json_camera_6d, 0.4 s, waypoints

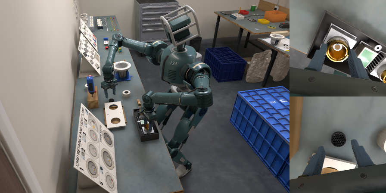R -252 -13 1618, 0 82 57, 74 -38 55, 55. L 20 177 1322, -1 82 57, -47 -50 72, 44. Base. Camera 971, 0 -82 -57
{"right": {"position": [-0.252, -0.013, 1.618], "rotation": [-0.671, -0.425, 0.607, 0.741, -0.384, 0.551], "gripper": 0.055}, "left": {"position": [0.020, 0.177, 1.322], "rotation": [-0.881, 0.260, -0.394, -0.472, -0.502, 0.724], "gripper": 0.044}, "base": [0.000, 0.000, 0.000]}

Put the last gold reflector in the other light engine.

{"right": {"position": [-0.252, -0.013, 1.618], "rotation": [-0.671, -0.425, 0.607, 0.741, -0.384, 0.551], "gripper": 0.055}, "left": {"position": [0.020, 0.177, 1.323], "rotation": [-0.881, 0.262, -0.394, -0.473, -0.503, 0.724], "gripper": 0.059}, "base": [0.000, 0.000, 0.000]}
